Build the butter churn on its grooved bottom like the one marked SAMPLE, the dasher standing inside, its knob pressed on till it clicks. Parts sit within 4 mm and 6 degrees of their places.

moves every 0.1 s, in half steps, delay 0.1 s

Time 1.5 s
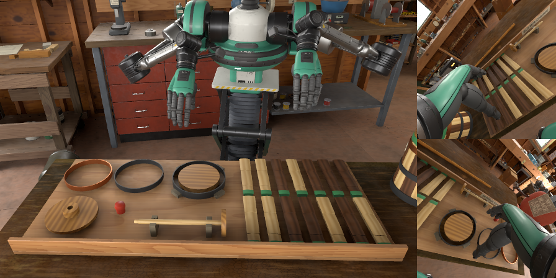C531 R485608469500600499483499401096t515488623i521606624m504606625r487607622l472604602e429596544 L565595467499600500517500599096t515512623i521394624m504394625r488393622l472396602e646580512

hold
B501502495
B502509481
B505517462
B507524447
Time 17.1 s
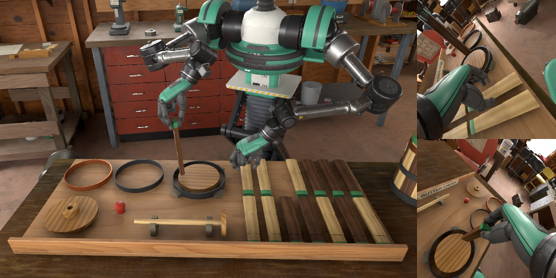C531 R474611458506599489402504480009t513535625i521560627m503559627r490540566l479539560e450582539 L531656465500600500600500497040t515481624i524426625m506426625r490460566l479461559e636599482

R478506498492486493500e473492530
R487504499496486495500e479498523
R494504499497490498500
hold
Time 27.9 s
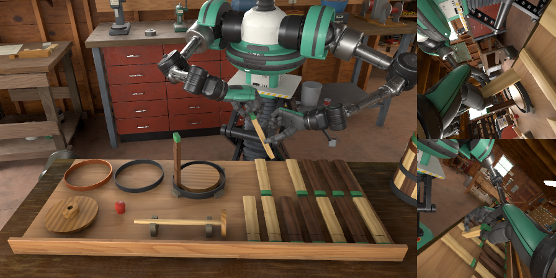C531 R533607464538592511588460525009t515537625i522561627m503560628r490540566l479539560e469590526 L545629466414545478524501403033t516477624i524429625m506430625r490457556l478458551e659585495

Lt500501500i500498500m500498500
Rt498502498 Lt500502500i500497500m500497500
Rt497503498 Lt500503500i500498500r500501502l500501502
Lr500501504
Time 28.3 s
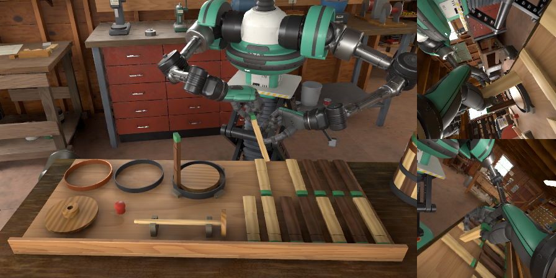C531 R533607464538592511588461525010t515535625i521560627m503559627r490540566l479539560e469590526 L545629466414545478525501403037t516478624i524426625m506427625r490457556l478458551e659585495

Rt498509497 Lm500499500r500503505l501502505
R498498499t499514497 L503498499500498500500t499501500r500501506l501503504
R484500492499506506500t499516496 L516492493505492496500l501502505
R467500485497514512500 L531486484512484491500r500499503l500501504
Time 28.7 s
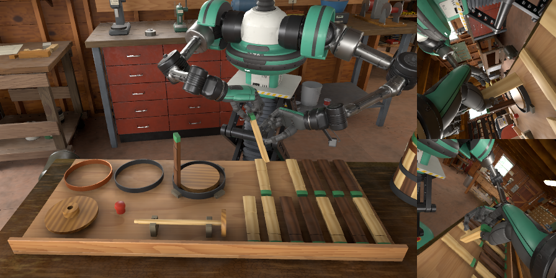C531 R532607463537592510589462524009t514535625i521559627m503559627r490540566l479539560e469589526 L546628466414546477527501404040t515480624i524426625m506426625r490460563l479461557e660583495

R452500478496532519500e457484521 L541488466522472483500r500500502l500500502
R445500474498550522500 L540496452531464476500r500500502l500500501
R446500477500566523500 L526510437535456472500
R456502480503576523500 L511524427537454469500r500500501
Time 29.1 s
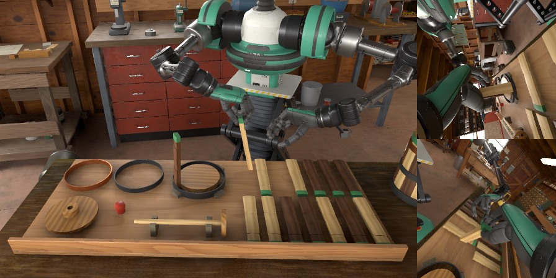C531 R521607458524597499597476494009t514536625i522560627m503560628r490540566l479539560e459587532 L554628456429564469550514414040t515480624i524426625m506426625r490460566l478461559e662576496

R462502482504580521500 L502532422537454469500
R464500478506582517500 L501534421537452469500e468536472
R464502478506582513500 L501536421537452469500e462530466
R460500478507582511500 L501534421537452469500
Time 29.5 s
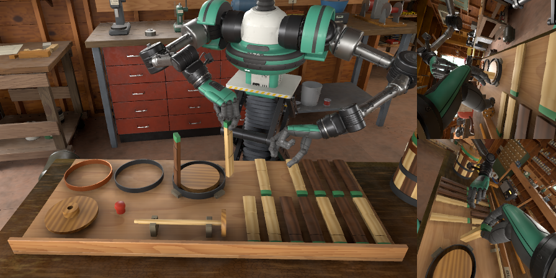C531 R513608453509599493580489441009t514536625i522560627m503560628r490540566l479539560e449584540 L556636440456585470578519440040t515481624i524426625m506426625r490460566l478461559e656584490

R456502476505582510500 L501536421537452469500
R452502471504584509500 L500536418537452469500
R450506470505584508500 L500538418537452469500
R449504469508584507500e510476480 L501538421535454469500
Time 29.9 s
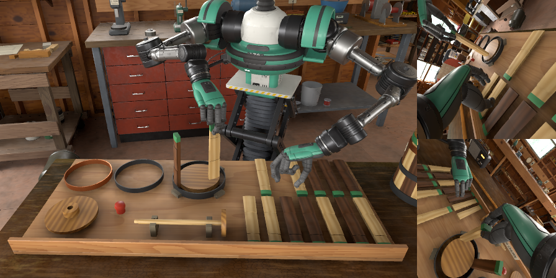C531 R504609449500600494541495409009t514536625i522560627m503560628r490540566l479539560e447581542 L557643426480597483594514470040t515481624i524426625m506426625r490460566l478461559e647589484

R447504468508584507500 L500544434529462475500
R445504467508584507500 L501546452521472480500
R450504467510576506500 L502540473512484488500
R455506466512568507500 L502528489
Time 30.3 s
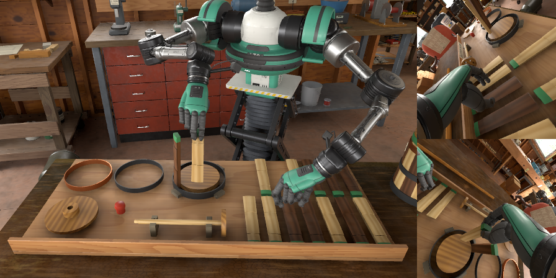C531 R492610441494600502478501402009t514536625i522560627m503560628r490540566l479539560e452576535 L557654414499600501600501496040t515481624i524426625m506426625r490460566l478461559e631593475

R466508463512554507500 L501516498
R475510464511540509500 L500508500
R481508473509526508500
R490506482507516504500
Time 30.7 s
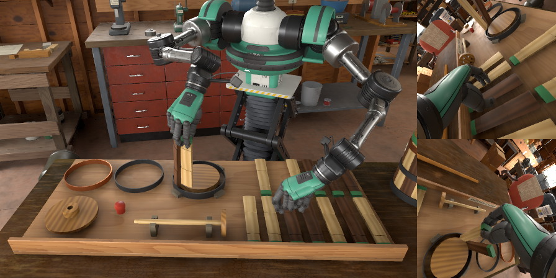C531 R486611434491599511449505414009t514536625i522560627m503560628r490540566l479539560e462574526 L558656414499600500600501497040t515481624i524426625m506426625r490460566l478461559e630594475

R493504491503508502500
R498500496
R498500499
hold
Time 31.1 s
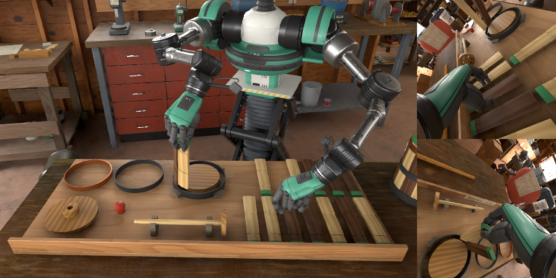C531 R485612433491599513446506416009t514536625i522560627m503560628r490540566l479539560e465573524 L557656414499600500600501497040t515481624i524426625m506426625r490460566l478461559e630594475

R502500501502500501500
hold
hold
hold
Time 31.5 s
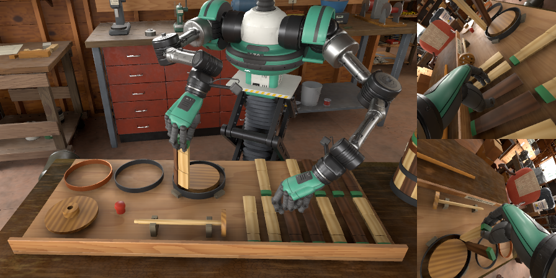C531 R485612433490599514446506416009t514536625i522560627m503560628r490540566l479539560e465573524 L558656414499600500600501496040t515481624i524426625m506426625r490460566l478461559e630594475

hold
hold
R500496500
hold
hold
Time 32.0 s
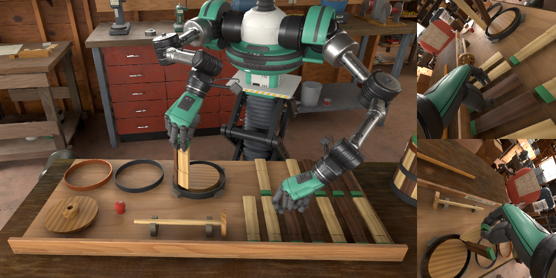C531 R485612433490599514446506416009t514536625i522560627m503560628r490540566l479539560e465573524 L558656414499600500600501496040t515481624i524426625m506426625r490460566l478461559e630594475

hold
R505500508496502502500 L500510500500498500500
R509502512494504506500 L503520499
R507504511497504505500 L503528499499498497500
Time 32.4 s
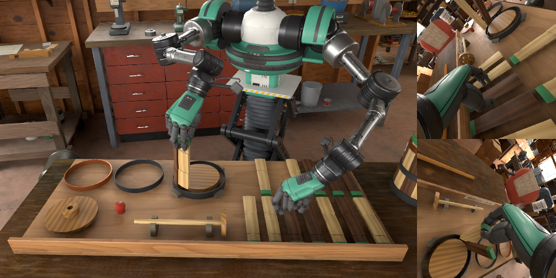C531 R485612434489599512445504416009t514536625i522560627m503560628r490540566l479539560e465573524 L558657414499600500600501497040t515481624i524426625m506426625r490460566l478461559e630594476

R500506504499504502500 L501528498
R495508501500506500500 L501524498
R493508500500506500500 L501516498
R494508499500506500500 L499508502
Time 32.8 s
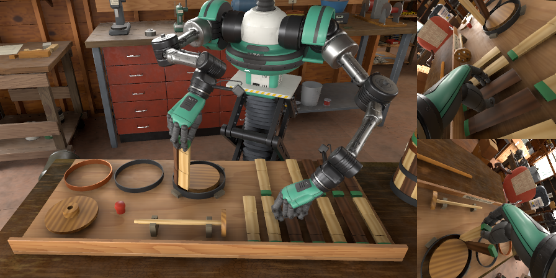C531 R485613434488599511442503418009t514536625i522560627m503560628r490540566l479539560e464574525 L558663413500600500600500498040t515481624i524426625m506426625r490460566l478461559e629596476

R493508500498506499500e499496502 L499504502
R490508517489506498500
R487506534480508498500 Lm500498501
R487510548475508495500
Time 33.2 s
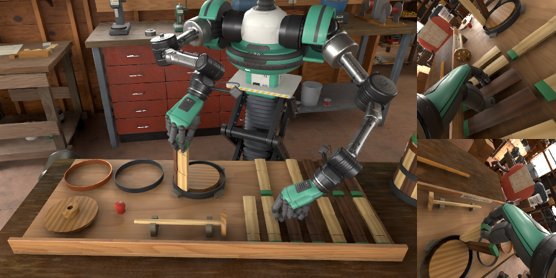C531 R484615436489599507439499421009t514536625i522560627m503560628r490540566l479539560e462574526 L558663413500600500600500498039t515481624i524426625m507427625r490460566l478461559e628596476

R490508548475508495500
R494512534483504497500 Lm500497501
R497512517492502498500
R500508504 Lm500496501
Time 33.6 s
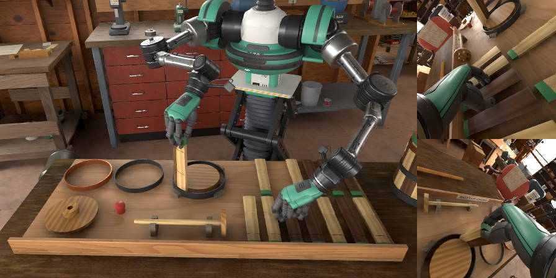C531 R482618444493599492435489424009t514536625i522560627m503560628r490540566l479539560e451580537 L558663413500600500600500498039t515481624i524426625m506427625r490460566l478461559e628596476

hold
Lm500496501
Lm500496501
hold
Lm500495501
hold
R498500499
hold
Lm500495501
hold
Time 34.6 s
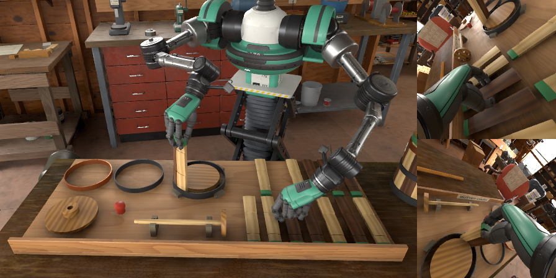C531 R482618444493599492435490425009t514536625i522560627m503560628r490540566l479539560e451580537 L558663413500600500600500498040t515481624i524426625m506426625r490460566l478461559e628596476

hold
Rt499501499i500497499m500496498 Lt500495500i500504500m500503500
Rt500499500i500499500m500499500 Lm500504500
Ri500501500m500501500 Li500504500m500504500
Rt500500499i499503500m500502500 Lt500501500i500504500m500504500
Rt500499500i499503500m500503500 Lt500497500i499501500m500501500
